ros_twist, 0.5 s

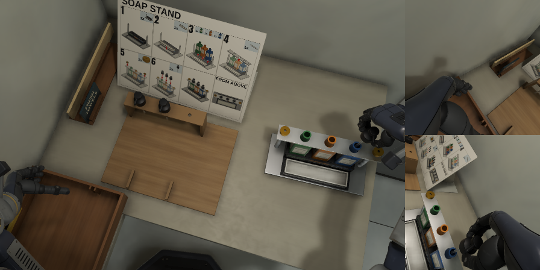R 532 -454 232, 2 -1 -100, 87 49 1, 26, tips 15 26 124, 23 67 125, 7 66 125, -10 43 56, -22 42 51. L 340 302 197, 36 -56 -75, -44 -81 39, 96, tips 15 12 123, 21 -106 124, 4 -106 125, -13 -107 122, -28 -104 102. Base. Camera 173 -94 1072, 35 5 -94, 11 -99 -1

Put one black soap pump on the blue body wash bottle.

right_twist: {linear: {x: 0.000, y: 0.001, z: -0.101}, angular: {x: 0.00, y: 0.00, z: 0.00}}
right_gripper: {position: 0.011}
right_thumb: {thumb_x: 0.000, thumb_y: 0.000, thumb_z: 0.000}
right_index: {index_x: 0.000, index_y: 0.000, index_z: 0.000}
right_middle: {middle_x: 0.000, middle_y: 0.000, middle_z: 0.000}
right_ring: {ring_x: 0.000, ring_y: 0.000, ring_z: 0.000}
right_little: {little_x: 0.000, little_y: 0.000, little_z: 0.000}
left_twist: {linear: {x: 0.000, y: 0.000, z: 0.000}, angular: {x: 0.00, y: 0.00, z: 0.00}}
left_gripper: {position: 0.096}
left_thumb: {thumb_x: 0.000, thumb_y: 0.000, thumb_z: 0.000}
left_index: {index_x: 0.000, index_y: 0.000, index_z: 0.000}
left_middle: {middle_x: 0.000, middle_y: 0.000, middle_z: 0.000}
left_ring: {ring_x: 0.000, ring_y: 0.000, ring_z: 0.000}
left_little: {little_x: 0.000, little_y: 0.000, little_z: 0.000}
cmd_vel: {linear: {x: 0.000, y: 0.000}, angular: {z: 0.000}}
